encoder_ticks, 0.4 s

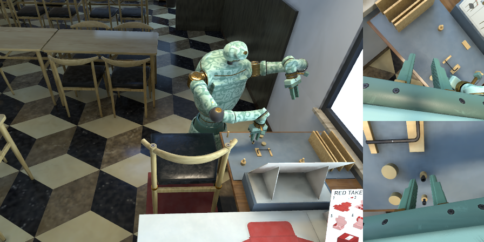R joints 93 7 -90 85 113 -106 -58, 505 29 803, 0 1 -100, -18 -98 -1, 25. L joints 127 51 -77 116 135 -134 -53, 518 246 1104, 49 13 -86, 27 -96 0, 32. Torso joints 208. Base. Camera 1395 -981 1976, -68 35 -65, 42 91 5
3112,2123,1030,3010,3332,838,1392,25,3490,2623,1171,3370,3587,528,1449,32,208,0,0,2048

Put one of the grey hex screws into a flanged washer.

3096,2122,1024,3008,3306,850,1386,0,3490,2623,1171,3370,3587,528,1449,32,208,0,0,2048
